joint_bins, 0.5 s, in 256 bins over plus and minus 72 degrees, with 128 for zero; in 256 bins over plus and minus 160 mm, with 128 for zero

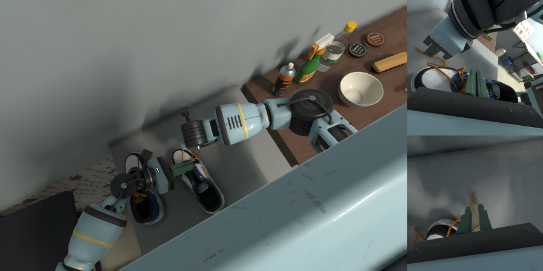R joints 95 22 -87 88 -126 79 71, 582 -85 33, 34 -2 -94, -5 -100 0, 16. L joints 93 33 -87 90 -47 48 -49, 476 -10 108, -21 -86 -46, -92 2 39, 2. Torso joints 440. Base. Camera 307 -37 744, 33 -11 -94, -59 -80 -11

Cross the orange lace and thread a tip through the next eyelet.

128 127 128 126 130 128 127 37 128 128 128 128 128 128 128 0 128 128 128 128
